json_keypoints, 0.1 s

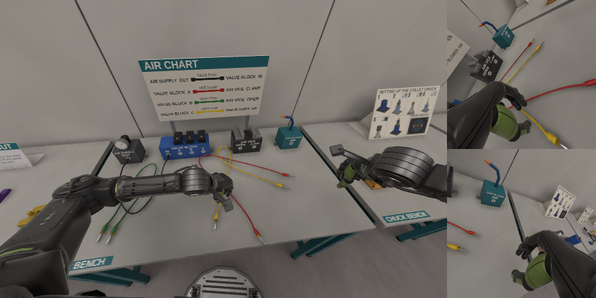R 407 -378 202, 1 0 -100, 86 -51 1, 28, tips 15 25 124, 24 68 125, 6 68 125, -10 40 66, -21 39 60. L 387 20 90, -4 3 -100, -79 61 5, 28, tips 15 -26 124, 23 -68 125, 6 -68 126, -10 -41 66, -21 -39 59. Base. Camera 105 1 629, 71 4 -70, 5 -100 0
{"right": {"points": [406.5, -378.1, 322.4, 386.9, -366.2, 202.2, 428.0, -390.3, 202.5], "thumb": [15.1, 25.4, 124.0], "index": [23.7, 68.1, 125.2], "middle": [6.4, 68.1, 125.0], "ring": [-9.5, 40.3, 66.0], "little": [-21.5, 38.8, 59.7]}, "left": {"points": [391.5, 16.0, 209.7, 367.9, 34.5, 91.2, 405.4, 5.6, 88.7], "thumb": [14.9, -25.6, 124.1], "index": [23.5, -68.0, 125.5], "middle": [6.0, -68.3, 125.6], "ring": [-9.6, -40.6, 65.8], "little": [-21.3, -38.7, 59.5]}, "base": [0.0, 0.0, 0.000]}

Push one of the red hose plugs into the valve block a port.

{"right": {"points": [405.6, -378.1, 322.6, 385.8, -366.3, 202.4, 427.2, -390.6, 202.8], "thumb": [15.0, 25.0, 124.0], "index": [23.6, 68.3, 125.0], "middle": [6.4, 68.0, 125.1], "ring": [-9.5, 40.4, 65.3], "little": [-21.4, 38.8, 59.5]}, "left": {"points": [390.6, 16.0, 210.2, 367.1, 34.4, 91.5, 404.8, 5.4, 89.1], "thumb": [14.8, -25.1, 123.8], "index": [23.5, -68.0, 125.4], "middle": [5.9, -68.8, 125.2], "ring": [-9.6, -40.3, 65.2], "little": [-21.2, -38.7, 59.5]}, "base": [-10.9, -15.9, -0.104]}
